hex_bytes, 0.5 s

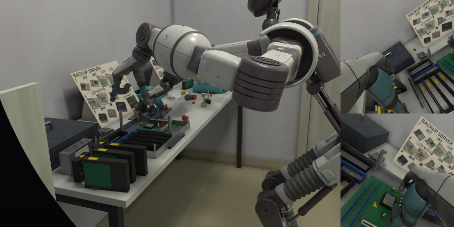R -109 496 1564, -2 100 1, -92 -3 39, 27, tips 24 25 133, 25 91 135, 8 54 92. L -160 312 1228, 0 100 1, 92 0 -39, 85, tips 21 14 152, 22 -130 152, 9 -54 93. Base. Camera 1325, -1 29 96, 100 4 0

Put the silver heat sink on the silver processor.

8087FD7A4800800800C6B80080080080080080080080080080080080080080080048380080080080D7FF80D7F37FD86C800800800
